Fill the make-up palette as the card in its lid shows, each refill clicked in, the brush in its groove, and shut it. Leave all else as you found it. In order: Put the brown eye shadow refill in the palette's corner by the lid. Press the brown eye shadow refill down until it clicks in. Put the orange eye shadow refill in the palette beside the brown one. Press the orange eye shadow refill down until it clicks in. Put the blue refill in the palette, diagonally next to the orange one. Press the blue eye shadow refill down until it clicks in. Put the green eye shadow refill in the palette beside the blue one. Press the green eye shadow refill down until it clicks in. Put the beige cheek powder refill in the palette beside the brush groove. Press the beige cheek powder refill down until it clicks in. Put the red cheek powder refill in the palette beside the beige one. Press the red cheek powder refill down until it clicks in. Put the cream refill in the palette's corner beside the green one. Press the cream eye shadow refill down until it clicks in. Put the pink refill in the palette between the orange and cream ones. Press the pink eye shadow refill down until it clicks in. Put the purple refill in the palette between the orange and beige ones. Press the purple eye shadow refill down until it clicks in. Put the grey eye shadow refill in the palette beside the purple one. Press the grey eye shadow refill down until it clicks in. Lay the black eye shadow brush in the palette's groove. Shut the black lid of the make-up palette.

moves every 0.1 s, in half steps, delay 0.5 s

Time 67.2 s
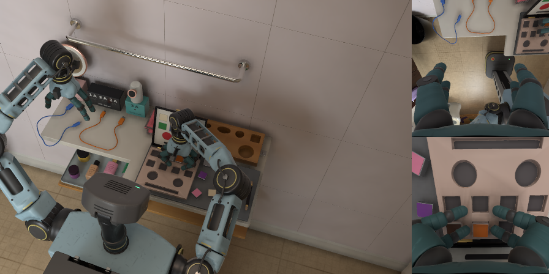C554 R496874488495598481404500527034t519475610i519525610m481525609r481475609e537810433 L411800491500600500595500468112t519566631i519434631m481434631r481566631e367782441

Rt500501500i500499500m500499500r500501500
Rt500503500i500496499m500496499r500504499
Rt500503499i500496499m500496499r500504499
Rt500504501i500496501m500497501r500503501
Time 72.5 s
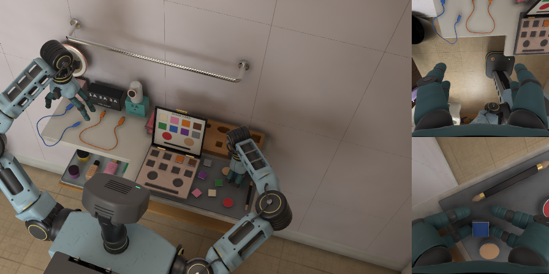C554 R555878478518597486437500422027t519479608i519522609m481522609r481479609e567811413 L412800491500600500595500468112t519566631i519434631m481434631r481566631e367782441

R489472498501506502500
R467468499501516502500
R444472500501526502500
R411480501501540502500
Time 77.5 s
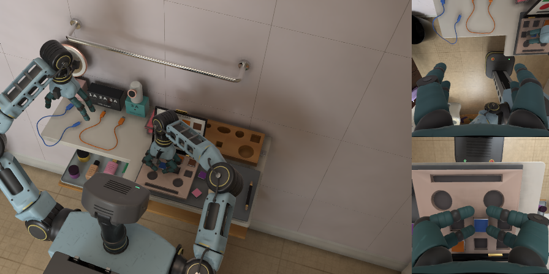C554 R481872481493597475404500527012t519486609i519514609m481515609r481485609e532809435 L411800491500600500595500468112t519566631i519434631m481434631r481566631e368782441

R502528499t500499501i500500501m500500501r500500501
R500534497t500501499i500497499m500497499r500503499
R500534497t500500501i500500501m500501501r500500501
R502532496t500502499i500498499m500500502r500500502
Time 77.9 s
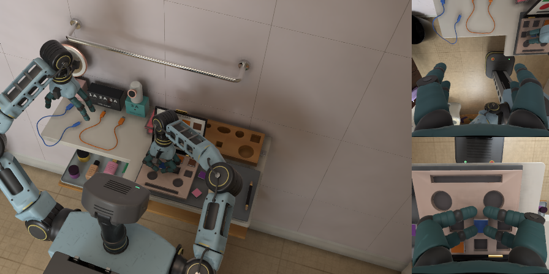C554 R481872481493597475404500527006t519489608i519511607m481511608r481489608e531809435 L411800491500600500595500468112t519566631i519434631m481434631r481566631e368782441

Rr500500503
hold
hold
hold
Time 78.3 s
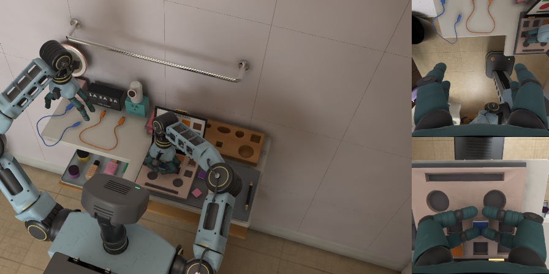C554 R481875481493597476404500527004t519489608i519509607m481508604r481492604e531810435 L411800491500600500595500468112t519566631i519434631m481434631r481566631e367782441

R503524498
hold
hold
R503500498r500499506
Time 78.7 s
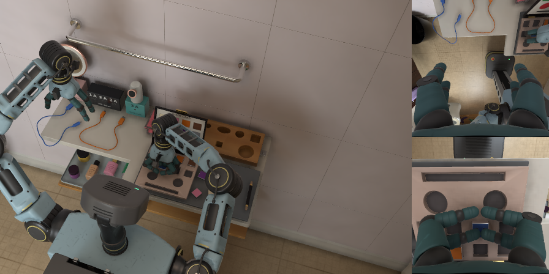C554 R481876481494597478404500527001t519491607i519508607m481508602r481493602e532810435 L411800491500600500595500468112t519566631i519434631m481434631r481566631e368782441

R504480499
R509474496m500501505
R520474491494498502500t500499502i500502502m500502505r500496505
R548480481496492501500r500497503
R579486474494484502500t500493501i500508502m500508502r500492502e551488479
R617492465494478502500t500484501i500516502m500516501r500484501
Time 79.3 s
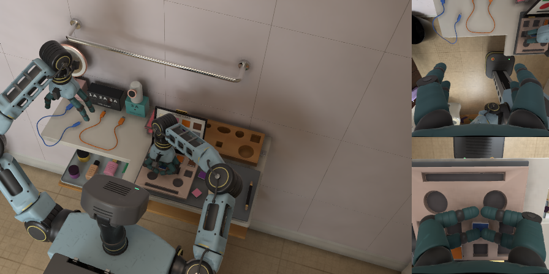C554 R481875482494597477404500527001t519491607i519508607m481508604r481493604e532810435 L411800492500600500595500468112t519566631i519434631m481434631r481566631e368782441

R644496458491472501500t500486501r500486501
R662496453490470500500
R662498453488468501500m500504500
R643500456490472500500
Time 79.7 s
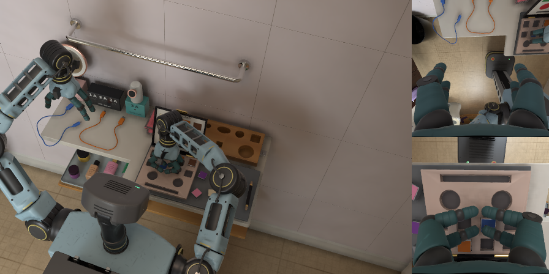C554 R489871479494596474403500522006t519489609i519511609m481511609r481489609e537808432 L411800491500600500595500468112t519566631i519434631m481434631r481566631e368782441

R617504465492478499500
R579506477493484497500
R546510485496490498500
R520510493
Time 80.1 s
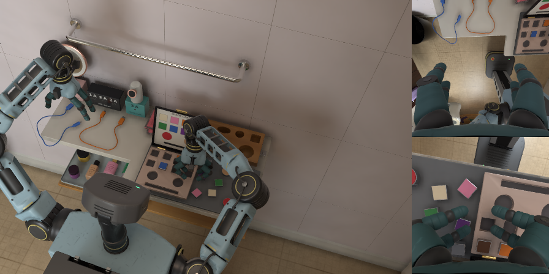C554 R516871472498595468400499505034t519475610i519525610m481525610r481475610e554807423 L412800491500600500595500468112t519566631i519434631m481434631r481566631e367782441

R508508497
hold
hold
hold
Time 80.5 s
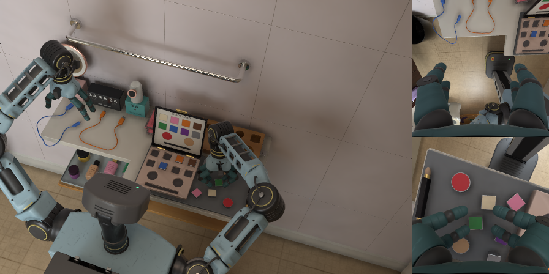C554 R532872467501593464400499494034t519475610i519525610m481525610r481475610e561808417 L412800491500600500595500468112t519566631i519434631m481434631r481566631e367782441

hold
hold
hold
R499500498
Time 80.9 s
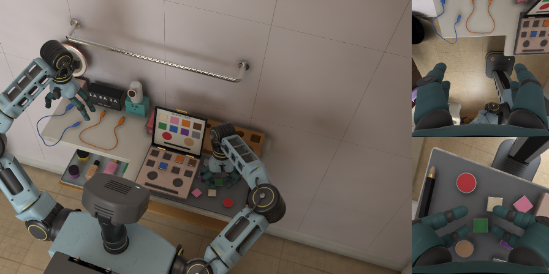C554 R533873467502593464400500493034t519475610i519525610m481525610r481475610e562809417 L412800491500600500595500468112t519566631i519434631m481434631r481566631e367782441

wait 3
R499510496
R499522496500502500500
R499524496
R500518497t500504499i500497499m500496499r500504499
R500510500
Ri500497499m500495499
Rt500501500m500499500r500501500
Rt500502499i500496498m500497499r500504498
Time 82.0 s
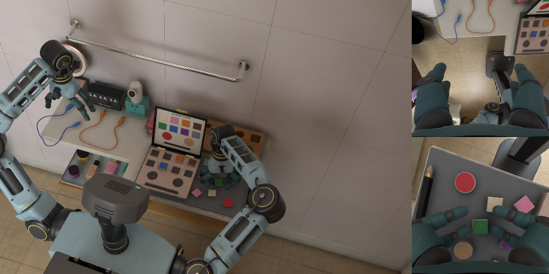C554 R533875467502593464400500494034t519475610i519525610m481525610r481475610e562810417 L412800491500600500595500468112t519566631i519434631m481434631r481566631e367782441

Rt500503498i500495497m500496498r500505497
Ri500495498r500505498
Rt500502499m500496498
hold
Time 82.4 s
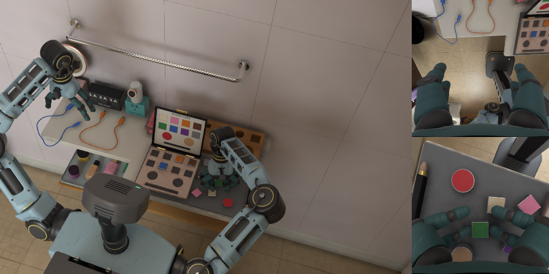C554 R533877467502593464400500494028t519478609i519523609m481521609r481478609e562811418 L412800491500600500595500468112t519566631i519434631m481434631r481566631e367782441

R500498497
R500496497
R494484499
R484472501502502499500
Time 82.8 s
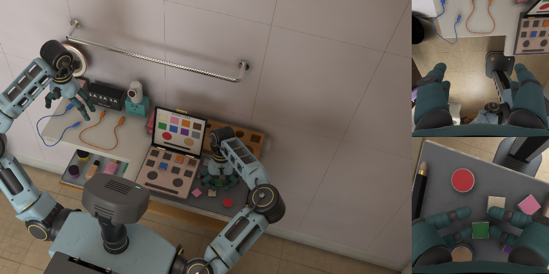C554 R533877467502593464400500494021t519481607i519518607m481521608r481480608e562811418 L412800491500600500595500468112t519566631i519434631m481434631r481566631e367782441

R460468509503506500500
R433472515503510500500e464482525
R397480528504516499500
R367488537507520500500
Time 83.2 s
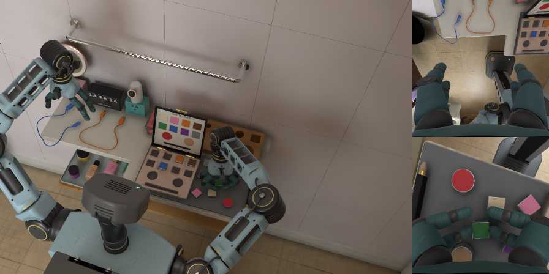C554 R533877467502593464400500494019t519482607i519517607m481520608r481480608e562810418 L412800491500600500595500468112t519566631i519434631m481434631r481566631e367782441

R341494545508524501500
R328498547508528501500
R327502545510528500500
R339502542510526500500
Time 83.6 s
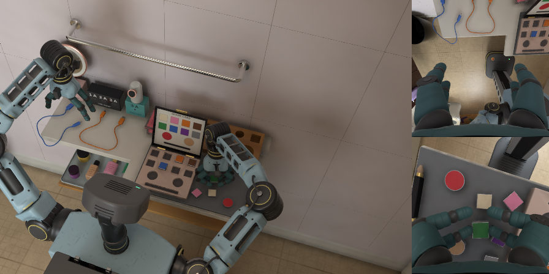C554 R524872469501594465400500498019t519482607i519517607m481520608r481480608e556807422 L412800491500600500595500468112t519566631i519434631m481434631r481566631e367782441

R366504535508520501500
R396504526506516501500
R434508517506510501500
R464510508504506502500
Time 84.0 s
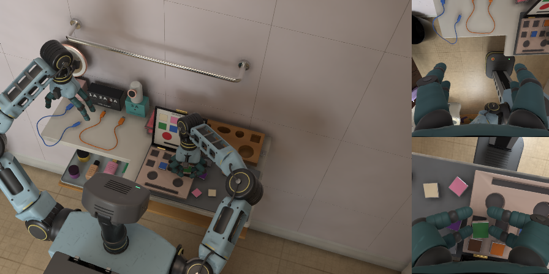C554 R496871478497595469401501513019t519482607i519517607m481520608r481480608e537808432 L411800491500600500595500468112t519566631i519434631m481434631r481566631e367782441

R485510503
R496508501
hold
hold
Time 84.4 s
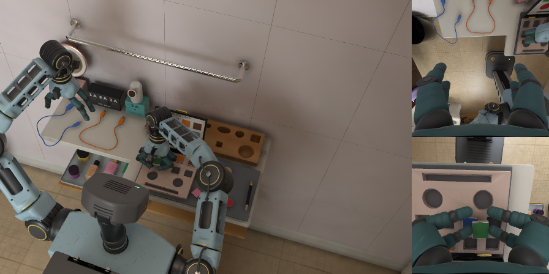C554 R473872484494596473403501525019t519482607i519517607m481520608r481480608e521811437 L411800491500600500595500468112t519566631i519434631m481434631r481566631e368782441

hold
hold
hold
R503498498
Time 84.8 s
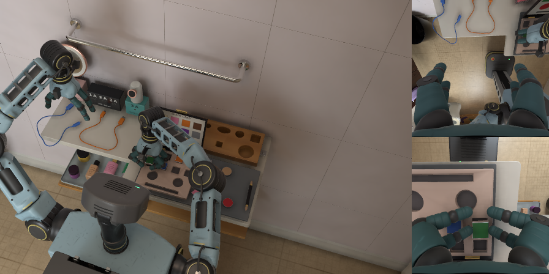C554 R469873485493596475404500527019t519482607i519517607m481520608r481480608e519812438 L411800491500600500595500468112t519566631i519434631m481434631r481566631e368782441

hold
hold
R502498496
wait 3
R502504496500502500500
R502510496500504500500
R503510493
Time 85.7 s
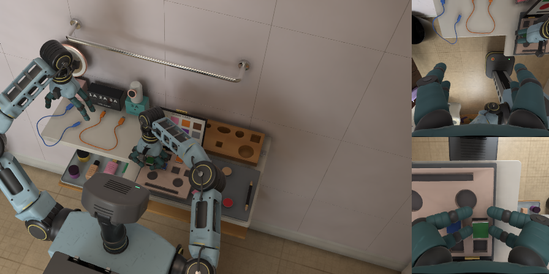C554 R470873485493597475404500527019t519482607i519517607m481520608r481480608e520812438 L411800491500600500595500468112t519566631i519434631m481434631r481566631e367782441

R500504493
Rt500498501i500502501m500499499r500501499
Rt500495502i500506502m500502501r500497501
Rt500493502i500508503m500505501r500495501
R502500496m500505502r500495502
Rt500497501m500504501r500496501
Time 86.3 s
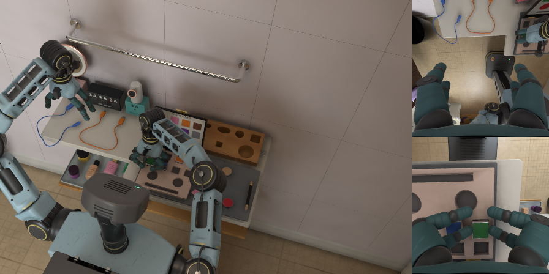C554 R470875484492596475404500529019t519482607i519517607m481520608r481480608e520813438 L411800491500600500595500468112t519566631i519434631m481434631r481566631e367782441

Ri500502501
Rm500502501r500497501
R500498497i500501500m500502501
R502488499
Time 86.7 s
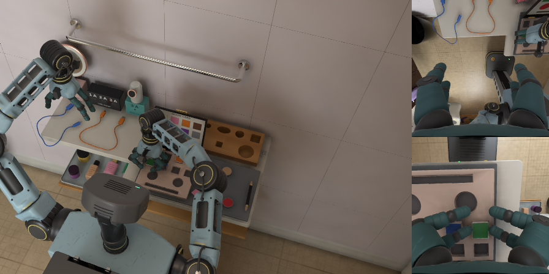C554 R469875484492596475404500529030t519476609i519522609m481523609r481477609e520812438 L411800491500600500595500468112t519566631i519434631m481434631r481566631e367782441

R502478499500498500500t500505499i500496499m500495500r500505500
R502480499t500511499i500489499m500489499r500511499
Rt500511499
R500498497500498500500t500509500i500491500m500491499r500509499
Rt500502499i500497498m500496498r500504498
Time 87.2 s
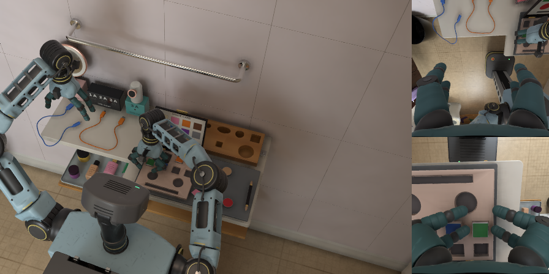C554 R470875484492597475404500529034t519475610i519525610m481526610r481475610e521812438 L411800491500600500595500468112t519566631i519434631m481434631r481566631e367782441

Rt500504500i500496500m500496500r500504500
Rt500501499i500498499m500498499r500502499
Rt500503499i500496498m500496498r500503498
R500500497t500501500i500499500m500499500r500501500
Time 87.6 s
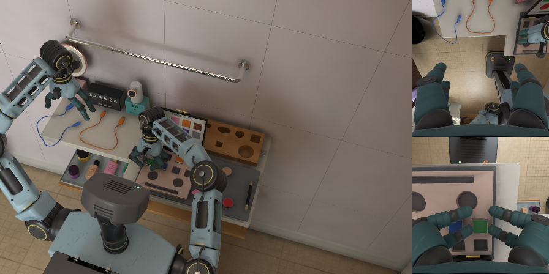C554 R470872484493597475404500528015t519485609i519516609m481517609r481483609e520811437 L411800491500600500595500468112t519566631i519434631m481434631r481566631e367782441

R502512499t500501501i500498501m500498501r500502501
R502526499t500501500i500499500m500499500r500501500
R502534499t500500501i500501501m500501501r500499501
R502536496i500500501m500500502r500500502
R502532496m500501503r500499503
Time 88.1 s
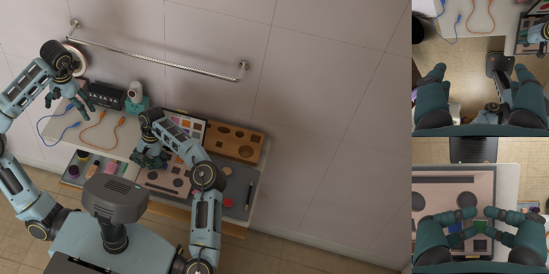C554 R470872484493596475404500527006t519489608i519511608m481511608r481488607e520811437 L411800491500600500595500468112t519566631i519434631m481434631r481566631e367782441

Rm500502506r500500504
hold
Rm500502509r500500506
hold
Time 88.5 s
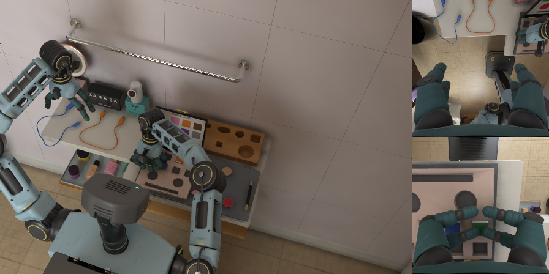C554 R469875484493597476404500527006t519489609i519511609m481509605r481490604e520813438 L411799491500600500595500468112t519566631i519434631m481434631r481566631e367782441

R503522498m500502510r500500508
R503504498r500499508
R505484497m500503511r500498509
R507480495r500496509
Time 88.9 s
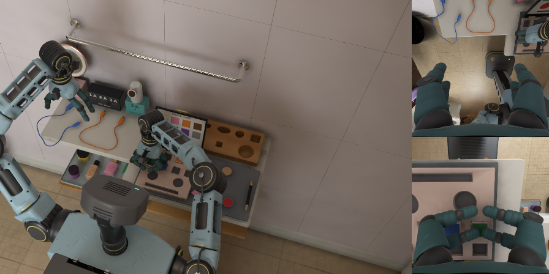C554 R469875484493597478404499527006t519489609i519511609m481509603r481491603e520813438 L411800491500600500595500468112t519566631i519434631m481434631r481566631e368782441

R514482495m500504508r500495508
R531486493m500504504r500496504
R554490489t500496500i500504500m500507501r500495498
R585492489t500485501i500515501m500515497r500486496
R614496489497500500500t500482504i500518504m500516499r500484499
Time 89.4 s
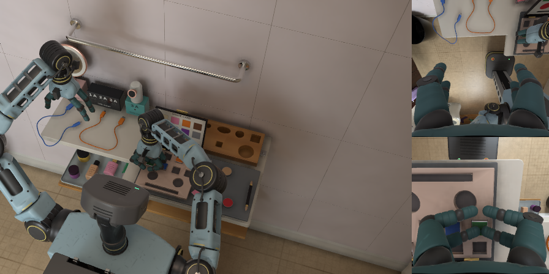C554 R470874485493597476404500527006t519489609i519511609m481509610r481491610e520812437 L411800492500600500595500468112t519566631i519434631m481434631r481566631e368782441

R641496489m500512499
R659498486496500501500
R668498485e593494452
R669500484
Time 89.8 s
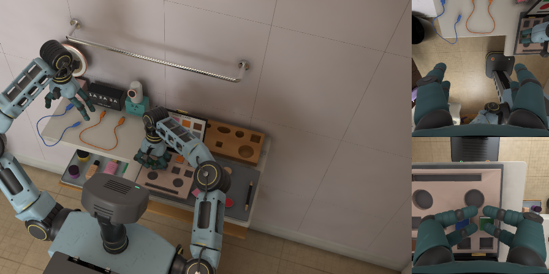C554 R476871484493597475404500527009t519487610i519513610m481515615r481486614e528810436 L411800491500600500595500468112t519566631i519434631m481434631r481566631e368782441

R658498485497500500500r500499500
R640498487
R612500490
R584504490
